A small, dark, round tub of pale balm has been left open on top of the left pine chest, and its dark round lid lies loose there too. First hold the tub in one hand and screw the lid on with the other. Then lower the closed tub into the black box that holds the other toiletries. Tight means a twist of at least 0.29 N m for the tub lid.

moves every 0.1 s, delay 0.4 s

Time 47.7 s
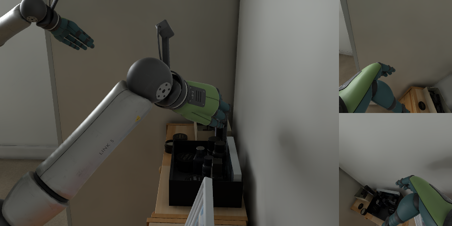C522 R513575444490554584599513503096t515488623i521606624m504606625r487607622l472604602e432599372 L435571575574566510522490403096t515512623i521394624m504394625r487393622l472396602e337572582

hold
Lm500502500
Li498500500m500519499r500511501l500502501
Li496500500m500544485r500542494l502524507
Li495500500m502554462r502563467l506554496
Lm502539457r503549448l507560468
Li498500500m502516471r502521458l505536455
Ll501510466
Lm500501494l500499485
Lm500500495r500500498
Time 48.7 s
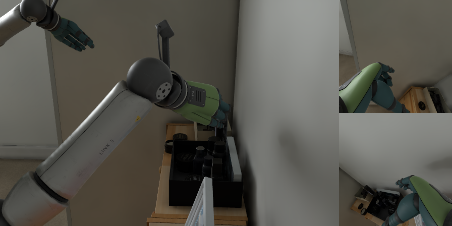C522 R513575444490554584599513503096t515488623i521606624m504606625r487607622l472604602e432599372 L435571575574566510522490403075t515512623i517395624m505449598r489451601l476440605e337572582

Lr500500498l500499497
Ri501500500r500489501l500498501 Lr500500498
Ri502500500m501500500r500458494l502476507 Lr500500498
Rm502500500r502437467l506446496
Rm502500500r503451448l507440468 Lr500499499l501500500
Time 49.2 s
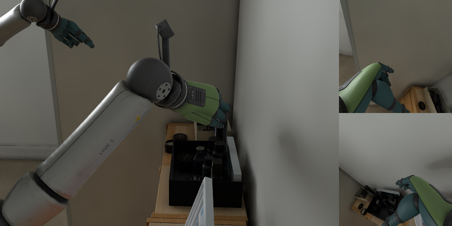C522 R513575444490554584599513503096t515488623i521606624m504606625r487607622l472604602e432599372 L435571575574566510522490403072t515512623i515394624m506457575r490461569l478461561e337572582

Ri501500500l505464455 Lr500499499
Rl501490466
Rl500501485
Ri500498501r500501495
R496504505503501501500t500506501i500491501m500494500l500501497 L503504499500503501500t500494502i500505502
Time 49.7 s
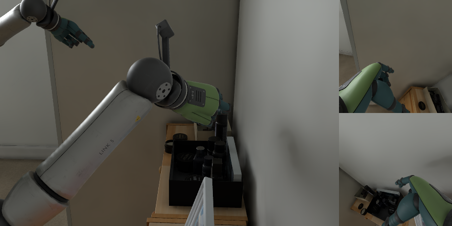C522 R513575444490554584599513503096t515488623i523606624m506606625r490540579l478540585e432599372 L435571575574566510522490403072t515512623i515394624m506456574r490460567l479461559e337572582

R491511513507503503500t500511501i500486501m500488500 L508509498499507504500t500489502i500511502
R486516520511505505500t500512501i500489500m500488500 L512514497498510506500t500489501i500511501
R483517524513506506500t500506500i500497500m500495500 L515518496497513506500t500489500i500512500
R482515525514506506500t500505500i500499500m500495500 L517521494497515506500t500491499i500510499
R482513524516507507500t500506501i500497500 L517522494496516506500t500496500i500504500
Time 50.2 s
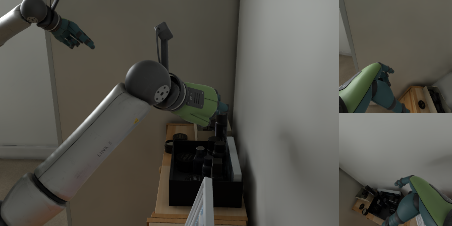C522 R512576446490551586599514503094t515492624i524598626m506602625r490540566l478539560e431599373 L436572575574567507519490402067t515509624i515398625m506456574r490460566l479461559e337572582

R484511523516508507500t501520500i499489500m500490499r500500497l501500498e464513522 L518523494496517505500t500496500i500503500
R485508521516507506500t500505500i500499500m500498500r500500499l501500500e470507509 L518523495496517504500t500495500i500506500r500500499
R486505520517507506500t500495499i500503500m500502500r500500501e474504500 L519524496496517502500t501484499i501517499m500500498r500500497l500500498
R488503519516507506500l500500501e478502498 L520524497495517501500t499500500i500501500m501500500r500500499l500501500
R488501519517507505500e479502500 L522526499495517499500t499504500i499494500m500500501r500500501l500500501
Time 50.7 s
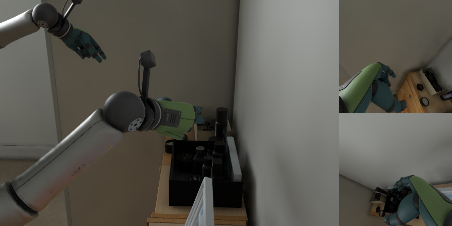C522 R503583459497525597597526496070t515505625i523589626m506591625r490540566l478539559e414609386 L445583571564575485494485401045t515495625i515413625m506456574r490460566l479461559e337571582

R490500517517506505500e481501502 L525528502496517496500m500500501
R490499517518506505500e480502510 L528533506498515495500t500502500
R491497517517506504500e478503520 L530536510500512494500
R490496517517505504500e477503525 L532540509502509494500
R490495517518504504500 L531541506504505496500
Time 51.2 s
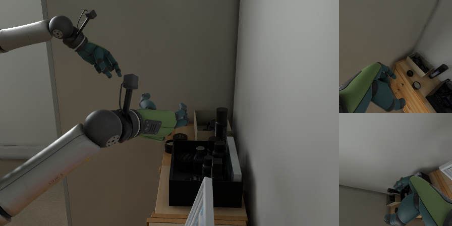C522 R497584470509494599593537494071t515504624i523590626m506591625r490540566l479539559e400612388 L456597568554574459463477410038t515490625i515417625m506457574r490460566l479461559e338572582

R491496517518504504500 L530541500507502499500
R491496517518503503500 L530541493508500502500
R490495517518502502500 L531538485509498505500
R488496517519502503500 L533534477510496508500e543522472
R487497518518502503500 L532526474511494509500e544519470
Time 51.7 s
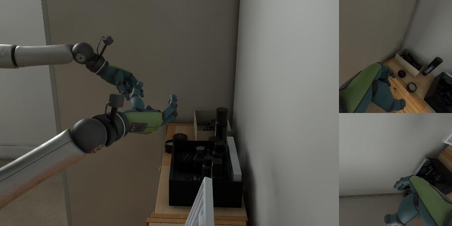C522 R492580480521460589589546500072t515504624i523590626m506591625r490540566l479539559e387613400 L474620571551572452445484418040t515491625i515416625m506456574r490460566l479461560e350583575

R487499517517501502500 L530516473512492508500e543516468
R488500513515500501500 L525506476511491506500e536511472
R490501509511499501500 L519499482508492504500
R492501507507499500500 L511498488505495502500
R497500503503500500500
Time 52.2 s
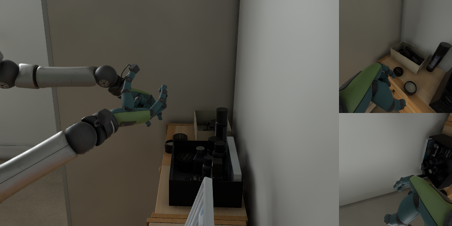C522 R486577489525436572587547511072t515504624i523590626m506591625r490540566l479539559e386613401 L489635562544584468452492413040t515491625i515416625m506456574r490460566l479461560e367593563

hold
hold
L501501500
L505510502
L509521504
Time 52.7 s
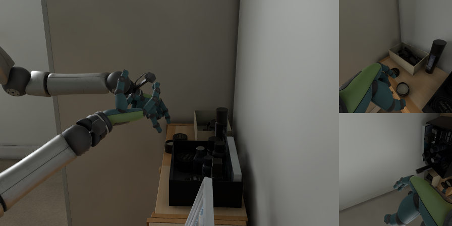C522 R482577492526426562587546519072t515504624i523590626m506591625r490540566l479539559e396613394 L496636555543588481460500408040t515491625i515416625m506456574r490460566l479461560e380596553

L512528505
L512528505
L509524504
L505520502
L503515501
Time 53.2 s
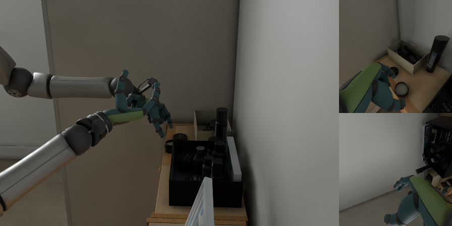C522 R482577492526426562587546519072t515504624i523590626m506591625r490540566l479539559e396613394 L498642556543588481460499408040t515491625i515416625m506456574r490460566l479461560e381596552

L501511500
L500506500
hold
hold
hold
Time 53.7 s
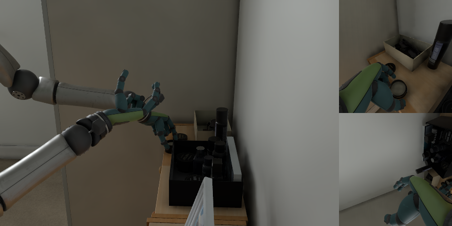C522 R482577492526426562587546519072t515504624i523590626m506591625r490540566l479539559e396613394 L502653558543588481460500408040t515491625i515416625m506456574r490460566l479461560e387596547

Lt500495500i500505500
L501499500
Li500505500
Lt500497500i500505500
Lt500497500i500505500
Lt500497500i500505500
Lt500498500i500502500
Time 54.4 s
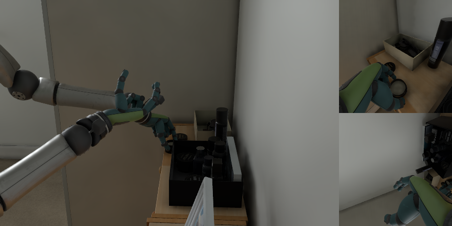C522 R482577492526426562587546519072t515504624i523590626m506591625r490540566l479539559e396613394 L502654558543588481460500408034t515487625i515420625m506456574r490460566l479461560e387597546

Lt501493499i501506499m500500498r500500498l500500498
Lm500500497r500500497
Lt501492499i501507499m500500497r500500497l500500497
Lt500493499i500507499m500500497r500499497
Lt500492499i500508499l501499498
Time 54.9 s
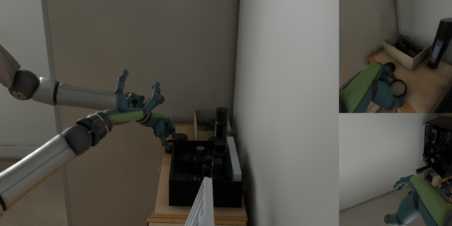C522 R482577492526426562587546519072t515504624i523590626m506591625r490540566l479539559e396613394 L502654558543588481460500408030t515485625i515424625m506456574r490460566l479461560e387597546

Lt500491499i501509499m500500498r500499498
Lt500490499i501510499m500500498r500499498l500499498
Lt500488498i501511498m500500498
Lt500486498i501513498m500499498r500499498l500500498
hold
Lt501484497i502515497m500500498r500500498l500500498
hold
Lt501482497i502518496m500500497r500499498l500499499
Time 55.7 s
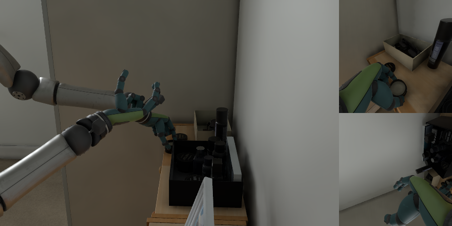C522 R482577492526426562587546519072t515504624i523590626m506591625r490540566l479539559e396613394 L502654558543588481460500408027t515483624i515426625m506456567r490458560l478459554e387597546

R497501502503500500500 L500495500e500498504
R492502506507499500500 L499486499e498497507
R487505510511499500500 L499474496e495498508
R483508511514498500500 L496465491e493499508
R479513510516497499500 L492463483e491501507
R476517507517496498500 L487464473498500499500t501481497m500499499r499500499l500500499
R474524500516495497500 L484466466497501499500
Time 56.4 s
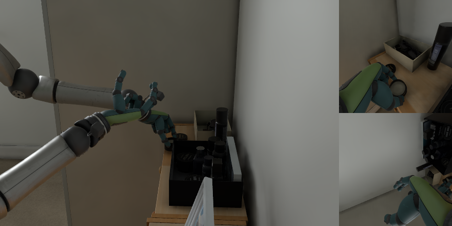C522 R480578494525422557587544523072t515504624i523590626m506591625r490540566l479539559e398613393 L502650557543588481460500408027t515483624i515427625m506456564r490457557l478459552e386596548

R475532492515494495500 L482468463497501499500
R481536482514494493500 L482470462498501499500
R487537473511494491500 L481470460498501498500e494506494
R494534466508495491500 L481470460497501498500e496505493
R501529464506496491500 L481469461497501499500e500505491
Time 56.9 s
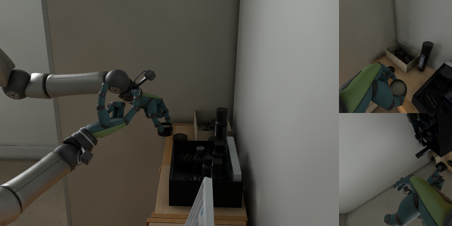C522 R467587496519407533586532541072t515504624i523590626m506591625r490540566l479539559e407612394 L495630544544587479460498409027t515483624i515427625m506455563r490457556l478459551e381597550

R504522467504497492500 L481470460497501499500e503505488
R505515472503498493500 L482471461497501499500e505505486
R505509480502499495500 L482470461497501499500e508504484
R502504492 L482469461497500499500e511504483
L481469461497500499500
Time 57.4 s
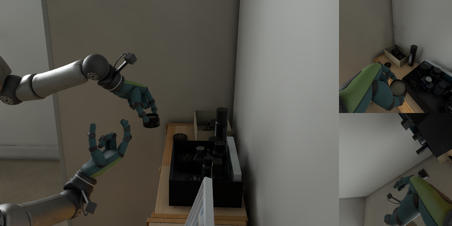C522 R462605479501402519584511553072t515504624i523590626m506591625r490540566l479539559e414611391 L485613523546585474459495409027t515483625i515427625m506455563r489457556l478459551e378601546

R500500500 L482470461498501499500
L482474459498501499500
L481482457498501499500
L481492457498501499500e507503476
L484501461e502504480
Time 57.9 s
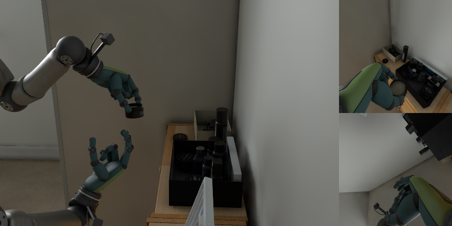C522 R463608472495402517584504554072t515504624i523590626m506591625r490540566l479539559e417609389 L474597502548582470458491410027t515483625i515427625m506455563r489457556l478459551e382603537

L488507469e498504483
L490509476e496504487
L494508486
L498504494t501487498i501512498
Lt501492499i501508499
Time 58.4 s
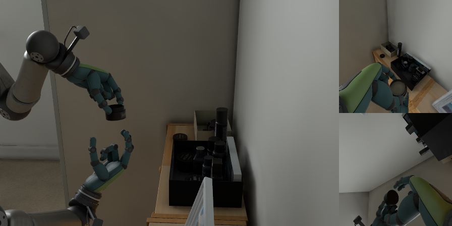C522 R463608472495402516584505554072t515504624i523590626m506591625r490540566l479539559e417609389 L464591480549581467456490411027t515483625i515427625m506455563r489457556l478459551e387605524

hold
Lm500500501
Rt500504500i500497499m500496500 L500503499
Rt500513500i500496500m500494500r500500499l500500499 L499508498
Rt500503500i500499500m500498500r499500500l500500501 L498511498500500499500
Ri500499500m500499500r499500500l500500501 L498512497
